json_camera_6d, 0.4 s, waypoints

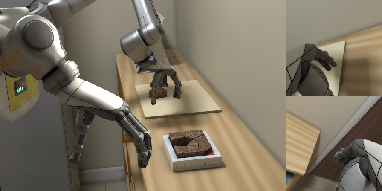R -59 104 809, 6 95 30, 99 -1 -15, 104, tips 9 -10 133, 25 112 135, 7 113 135, -11 113 131. L 78 8 1604, 6 95 29, -78 23 -58, 84, tips 10 -1 134, 26 -101 136, 7 -101 136, -11 -43 71. Base. Camera 1427, -6 -95 -30
{"right": {"position": [-0.059, 0.104, 0.809], "rotation": [0.138, -0.307, 0.942, 0.989, -0.014, -0.149], "gripper": 0.104, "thumb": [0.009, -0.010, 0.133], "index": [0.025, 0.112, 0.135], "middle": [0.007, 0.113, 0.135], "ring": [-0.011, 0.113, 0.131]}, "left": {"position": [0.078, 0.008, 1.604], "rotation": [0.618, 0.191, -0.763, -0.784, 0.227, -0.578], "gripper": 0.084, "thumb": [0.010, -0.001, 0.134], "index": [0.026, -0.101, 0.136], "middle": [0.007, -0.101, 0.136], "ring": [-0.011, -0.043, 0.071]}, "base": [0.000, 0.000, 0.000]}

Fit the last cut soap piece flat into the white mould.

{"right": {"position": [-0.060, 0.104, 0.810], "rotation": [0.138, -0.306, 0.942, 0.989, -0.013, -0.149], "gripper": 0.104, "thumb": [0.009, -0.010, 0.133], "index": [0.025, 0.112, 0.135], "middle": [0.007, 0.113, 0.135], "ring": [-0.011, 0.113, 0.131]}, "left": {"position": [0.064, -0.035, 1.746], "rotation": [0.431, 0.242, -0.869, -0.900, 0.183, -0.396], "gripper": 0.084, "thumb": [0.010, -0.001, 0.134], "index": [0.026, -0.100, 0.136], "middle": [0.007, -0.101, 0.136], "ring": [-0.011, -0.044, 0.071]}, "base": [0.000, 0.000, 0.000]}
